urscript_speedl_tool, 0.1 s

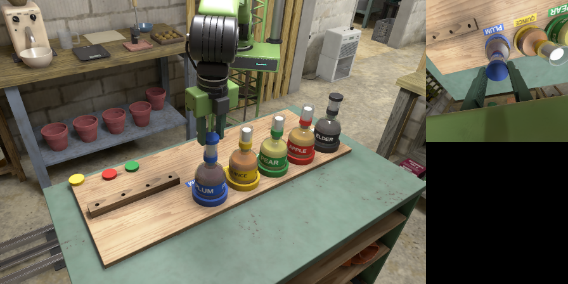R 4 446 643, -1 100 0, 84 1 54, 40. Base. Camera 638, 1 58 82, 100 -2 0

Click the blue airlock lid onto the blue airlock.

speedl(in_tool([0.000, 0.000, 0.029, 0.00, 0.00, 0.00]), a=5)
rq_move(253)
set_base([0.000, 0.000, 0.00])
